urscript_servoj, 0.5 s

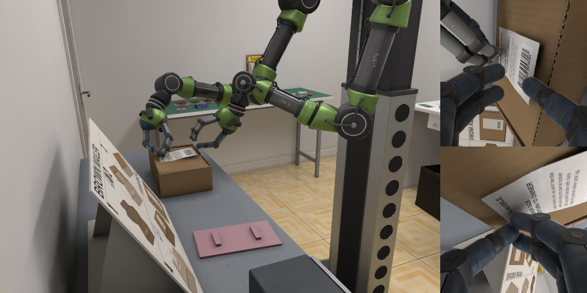R joints -7 26 80 17 -64 -139, 681 -23 1026, 1 67 -74, -93 27 23, 0, tips 0 -4 144, 12 5 145, -12 5 146. L joints -38 5 110 -13 -96 33, 557 -24 1044, 88 -2 -47, -47 1 -88, 16, tips 0 17 146, 12 -17 147, -12 -16 146. Torso joints 733. Base. Camera 842 988 1376, -32 -89 -32, -94 35 -4
servoj([-0.1276, 0.4455, 1.3958, 0.2885, -1.1216, -2.4201]) # right
rq_move(255) # right
set_thumb([0.000, -0.004, 0.144]) # right
set_index([0.012, 0.005, 0.145]) # right
set_middle([-0.012, 0.005, 0.146]) # right
servoj([-0.6588, 0.0788, 1.9167, -0.2265, -1.6757, 0.5801]) # left
rq_move(223) # left
set_thumb([0.000, 0.017, 0.146]) # left
set_index([0.012, -0.017, 0.147]) # left
set_middle([-0.012, -0.016, 0.146]) # left
set_torso([0.733])
set_base([0.000, 0.000, 0.0000])

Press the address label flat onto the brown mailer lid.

servoj([-0.1303, 0.4424, 1.3920, 0.2837, -1.1189, -2.4213]) # right
set_thumb([0.000, -0.003, 0.144]) # right
set_index([0.012, 0.002, 0.145]) # right
set_middle([-0.012, 0.004, 0.146]) # right
servoj([-0.6837, 0.0393, 1.9757, -0.2346, -1.7006, 0.5976]) # left
rq_move(187) # left
set_thumb([0.000, 0.029, 0.146]) # left
set_index([0.012, -0.028, 0.147]) # left
set_middle([-0.012, -0.028, 0.147]) # left
set_base([0.000, 0.000, -0.0001])
